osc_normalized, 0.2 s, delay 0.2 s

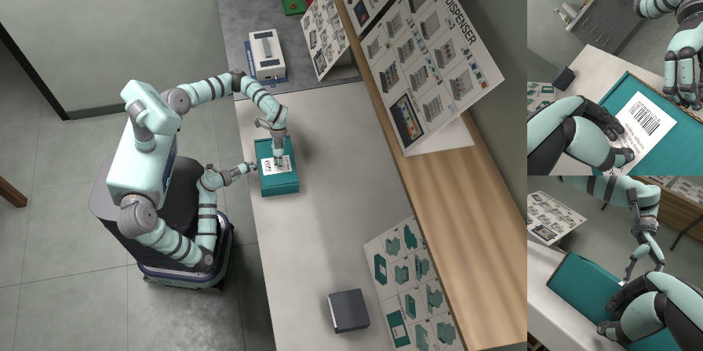R 379 137 33, 42 49 -77, 74 30 60, 14, tips 13 26 105, 18 52 105, 3 53 105. L 485 161 88, -2 5 -100, -24 97 5, 20, tips 13 -23 105, 18 -56 105, 3 -56 105. Base. Camera 618 -709 1526, -11 48 -87, 99 14 -4

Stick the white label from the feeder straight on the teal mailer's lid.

[0.000, 0.000, 0.000, 0.000, 0.000, 0.000, 0.64, 0.000, 0.000, 0.000, 0.000, 0.000, 0.000, 0.000, 0.000, 0.000, -0.002, 0.004, -0.026, -0.002, 0.003, 0.036, 0.50, 0.000, 0.000, 0.000, 0.000, 0.000, 0.000, 0.000, 0.000, 0.000, 0.000, 0.000, 0.000]
